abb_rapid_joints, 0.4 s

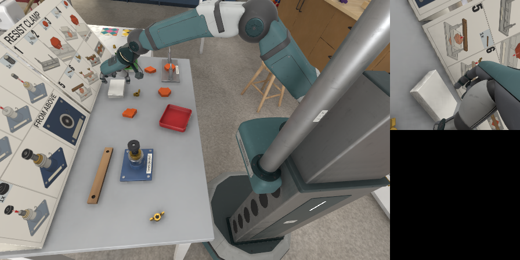R joints -65 45 73 20 -34, 371 659 42, 38 1 -93, -3 100 0, 48, tips 15 3 124, 15 90 125, 6 44 74. Torso joints 480. Base. Camera -314 474 539, 64 -16 -75, -12 -99 11
MoveAbsJ [-65.2,45.5,72.7,19.5,-34.0], vmax, fine, tool0;
g_MoveTo 48.4;
Set_thumb [15.3,3.4,124.3];
Set_index [14.8,89.9,125.5];
Set_middle [6.2,43.8,74.0];
Set_torso [480.3];
Set_base [0.0,0.0,0.0];

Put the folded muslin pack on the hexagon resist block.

MoveAbsJ [-65.7,46.5,72.4,18.8,-34.0], vmax, fine, tool0;
g_MoveTo 48.5;
Set_thumb [15.4,3.2,124.2];
Set_index [14.9,90.1,125.5];
Set_middle [6.2,43.1,73.6];
